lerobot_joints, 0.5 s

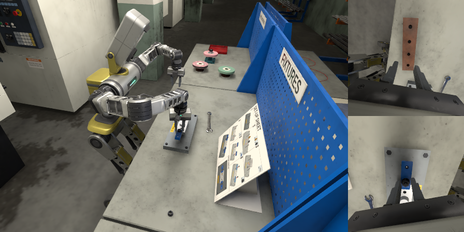R joints 110 29 -111 107 -76 75 -34, 405 -90 91, 0 0 -100, -95 -30 0, 26. L joints 134 85 -118 135 -77 98 -40, 287 312 146, 0 0 -100, 100 1 0, 42. Torso joints 332. Base. Camera 574 -933 797, -19 79 -59, 97 24 2
{"right_j1.pos": 109.9, "right_j2.pos": 29.2, "right_j3.pos": -110.9, "right_j4.pos": 107.4, "right_j5.pos": -76.3, "right_j6.pos": 74.9, "right_j7.pos": -34.2, "right_grip.pos": 24, "left_j1.pos": 133.5, "left_j2.pos": 84.7, "left_j3.pos": -118.4, "left_j4.pos": 134.8, "left_j5.pos": -76.8, "left_j6.pos": 98.0, "left_j7.pos": -39.6, "left_grip.pos": 38, "t1.pos": 332.2, "forward.pos": 0.0, "left.pos": 0.0, "turn_left.pos": 0.0}

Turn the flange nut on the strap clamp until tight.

{"right_j1.pos": 106.0, "right_j2.pos": 30.5, "right_j3.pos": -106.0, "right_j4.pos": 107.5, "right_j5.pos": -79.1, "right_j6.pos": 78.6, "right_j7.pos": -101.3, "right_grip.pos": 24, "left_j1.pos": 133.7, "left_j2.pos": 84.7, "left_j3.pos": -118.2, "left_j4.pos": 134.8, "left_j5.pos": -76.5, "left_j6.pos": 98.2, "left_j7.pos": -39.6, "left_grip.pos": 38, "t1.pos": 330.9, "forward.pos": -0.1, "left.pos": 0.0, "turn_left.pos": 0.0}
